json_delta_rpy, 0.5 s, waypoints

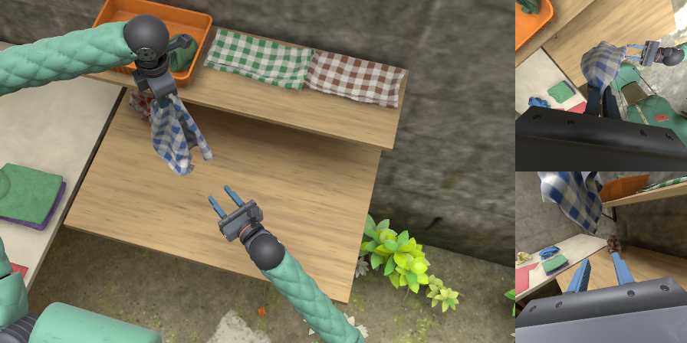R 605 -40 274, 60 79 -10, 80 -61 1, 40. L 649 94 603, 0 -1 -100, -70 -71 1, 8. Base. Camera -19 -317 1705, 45 12 -89, 28 -96 1

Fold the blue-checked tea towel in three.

{"right": {"position": {"x": 3.4, "y": 51.1, "z": 14.4}, "rotation": {"roll": 1.9, "pitch": -1.6, "yaw": -21.1}}, "left": {"position": {"x": 0.0, "y": 1.6, "z": -0.1}, "grip": 0.06}}
